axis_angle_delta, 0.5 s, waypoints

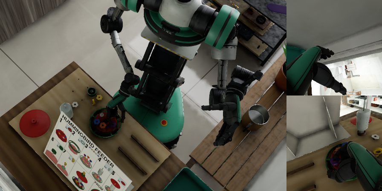R 459 -43 85, 55 50 -67, 64 -77 -6, 21, tips 15 21 124, 15 72 125, 6 43 74, -10 40 64, -21 39 59. L 530 322 673, 83 -55 10, -55 -78 31, 96, tips 15 12 123, 21 -106 124, 4 -106 125, -13 -107 122, -28 -104 102. Base. Camera 1011 224 1628, -43 -13 -89, -47 88 10

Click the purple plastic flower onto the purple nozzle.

right position: 0.2 0.6 -1.8; rotation: 0.40 0.23 0.89 1.0; gripper: 2.2; thumb: 0.0 0.0 0.0; index: 0.0 0.0 0.0; middle: 0.0 0.0 0.1; ring: 0.0 0.0 0.1; little: 0.1 0.0 0.0
left position: 0.0 0.0 0.0
